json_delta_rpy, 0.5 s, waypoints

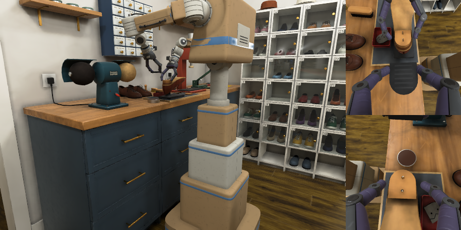R 434 -84 1050, 0 57 -82, 100 -1 0, 68, tips 0 -42 146, 0 42 147. L 434 35 1107, 0 -57 -82, -100 0 0, 47, tips 0 32 145, 0 -32 146. Base. Camera -494 1155 1135, 56 -80 -22, -82 -58 0

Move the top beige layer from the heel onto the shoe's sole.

{"right": {"position": {"x": -0.6, "y": 0.1, "z": -3.0}, "rotation": {"roll": 0.0, "pitch": -0.1, "yaw": 0.0}, "grip": 0.47, "thumb": {"thumb_x": 0.0, "thumb_y": 4.0, "thumb_z": 0.0}, "index": {"index_x": 0.0, "index_y": -5.0, "index_z": 0.0}}, "left": {"position": {"x": -0.1, "y": 0.1, "z": 0.1}, "grip": 0.25, "thumb": {"thumb_x": 0.0, "thumb_y": -30.6, "thumb_z": -11.4}, "index": {"index_x": 0.0, "index_y": 44.0, "index_z": -20.0}}}
